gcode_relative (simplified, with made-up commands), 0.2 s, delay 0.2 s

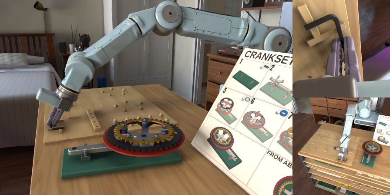R 839 -64 855, 50 2 -86, 86 1 50, 4. Base. Camera 822 714 1156, -34 -89 -29, -93 35 1

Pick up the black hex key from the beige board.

G91 G1 X-21.8 Y4.4 Z11.0 A0.1 B0.0 C-11.8 S0.0
